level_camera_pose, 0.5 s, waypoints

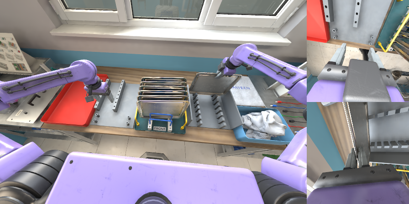R 421 477 501, 2 95 30, -8 30 -95, 11. L -277 490 325, 0 100 0, 100 0 -9, 70. Base. Head 5 58. Camera 1530, 0 85 53, 100 0 0
R605619375502595530492530405011 L431623331500600500600500491070 B500500500 E500500

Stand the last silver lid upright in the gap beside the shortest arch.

R605592375502595530492530405000 L431622331
